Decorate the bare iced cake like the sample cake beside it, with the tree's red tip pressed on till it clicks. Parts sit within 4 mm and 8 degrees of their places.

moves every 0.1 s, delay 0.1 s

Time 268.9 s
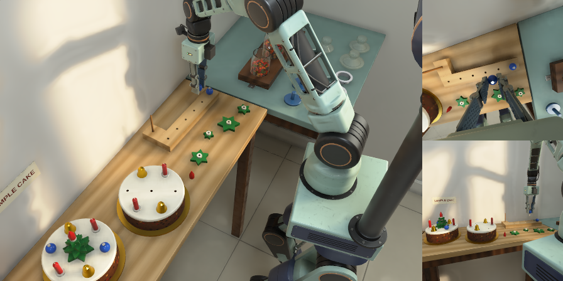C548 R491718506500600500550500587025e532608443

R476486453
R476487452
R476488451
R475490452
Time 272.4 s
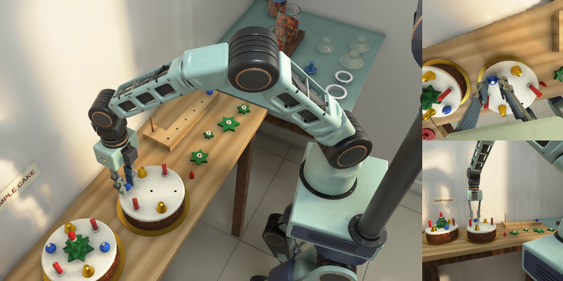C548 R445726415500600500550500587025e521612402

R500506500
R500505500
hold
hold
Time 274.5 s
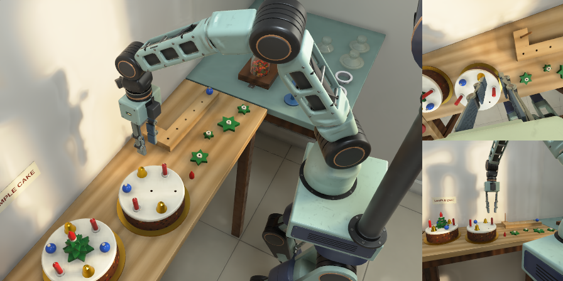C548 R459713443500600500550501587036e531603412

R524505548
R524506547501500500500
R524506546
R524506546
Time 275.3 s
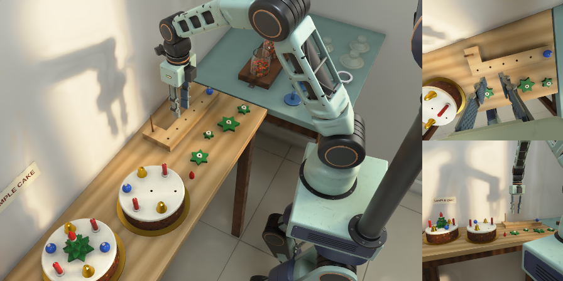C548 R480718484500600499550501587036e533603429

R524508547
R524509547e495510523
R523510546
R522510544
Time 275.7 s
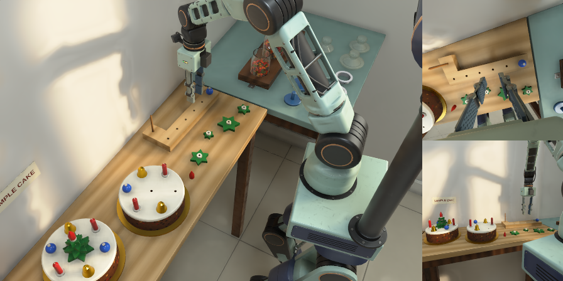C548 R490722504500600499550501587036e532607439

R522510542
R518510535
R514510528
R508508517
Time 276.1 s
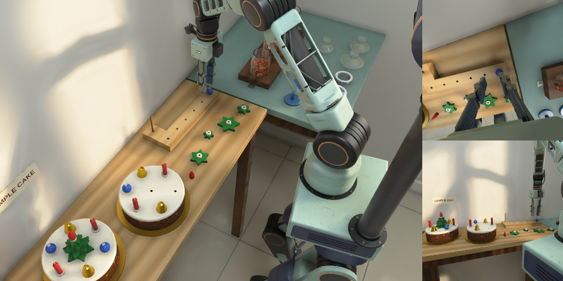C548 R499726521500600499550501587036e531612451

R505506509
R502503504
hold
R500500500
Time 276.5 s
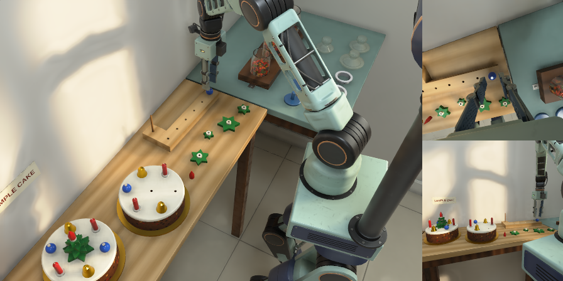C548 R501729525500600500550500587036e530615455

hold
hold
hold
R500510499
R501519499
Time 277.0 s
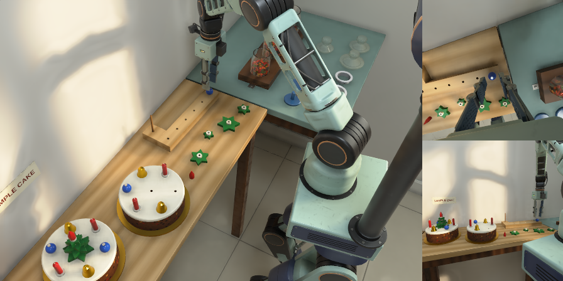C548 R501729525500600500550500587036e530615455

R501520499
R501515500
R501509499
R500503500
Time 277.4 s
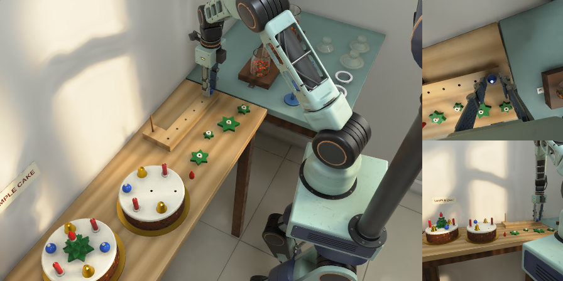C548 R501736525500600500550500587036e529618457

hold
R500500500500500500487
hold
hold
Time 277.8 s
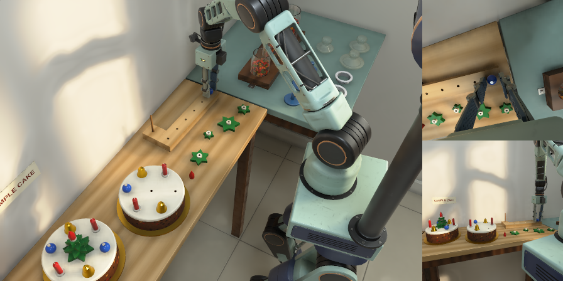C548 R501737525500600500550500587034e529618457

hold
hold
hold
R500490500
R500479500
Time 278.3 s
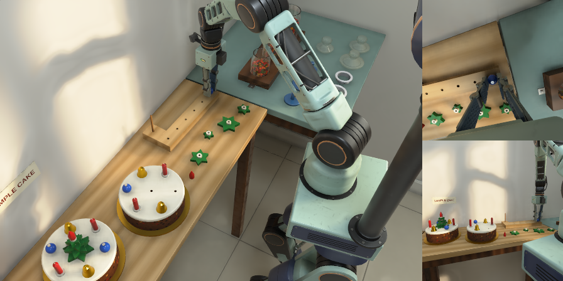C548 R501737525500600500550500587025e529618457

R499466498
R498460492
R495467476
R491482458e506480468
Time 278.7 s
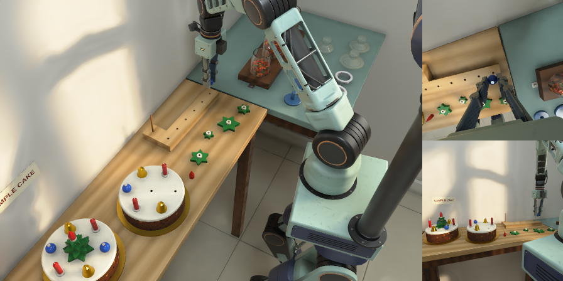C548 R501724523500600500550500587025e532612452

R488491449
R488494447
R489495448
R489496449
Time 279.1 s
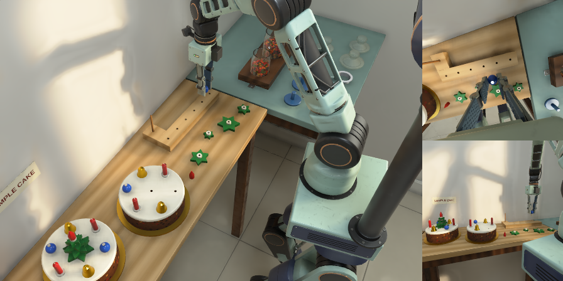C548 R496718503500600500550500587025e536603438

R489498449
R489499448
R489499449
R489499449
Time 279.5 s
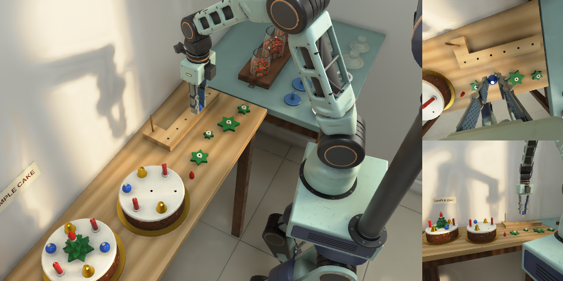C548 R492717481500600501550500587025e542598427

R488500448
R489500449
R489501449
R489501449
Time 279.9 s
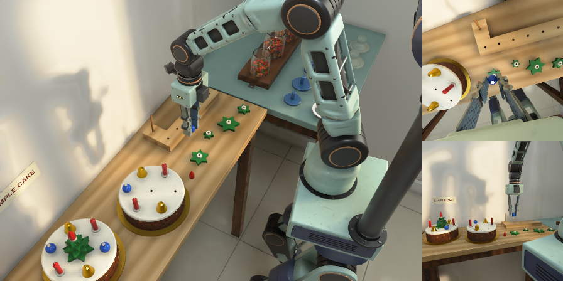C548 R487717458500600501550500587025e547595419

R488502448
R489503449
R489504451
R490504455
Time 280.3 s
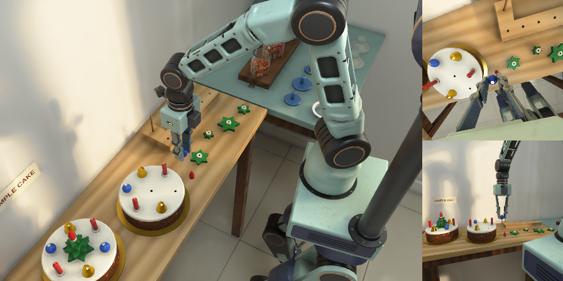C548 R482718435500600501550499587025e549594414

R492505461e495503486
R494506469
R496506481
R497504491
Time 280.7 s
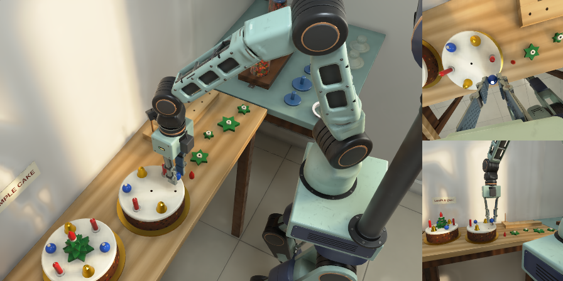C548 R478720418500600501550499587025e547596408

R499503495
hold
hold
R500500500
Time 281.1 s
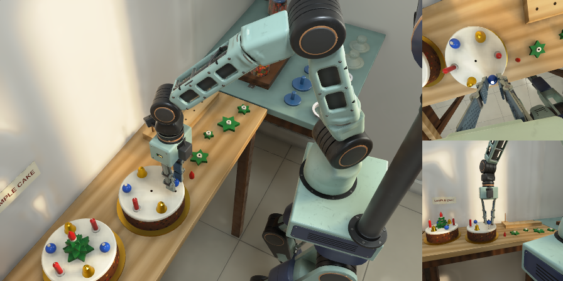C548 R478722415500600500550500587025e546596407

hold
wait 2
R500501500
R500502498
R500503497
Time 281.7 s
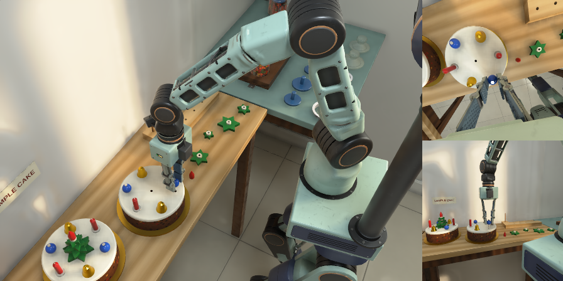C548 R478722415500600500550500587025e546596407

R500504498
R500505500
R500506501
R500505500
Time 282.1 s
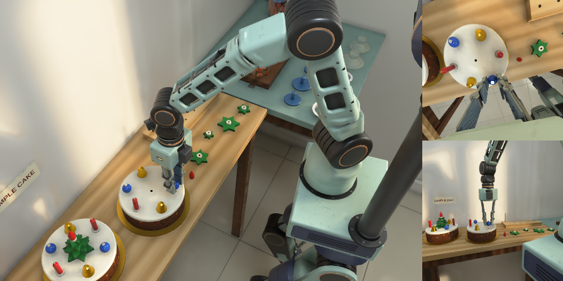C548 R478724415500600500550500587025e545597406

R500505500
R500506500
R500506500
R500505500
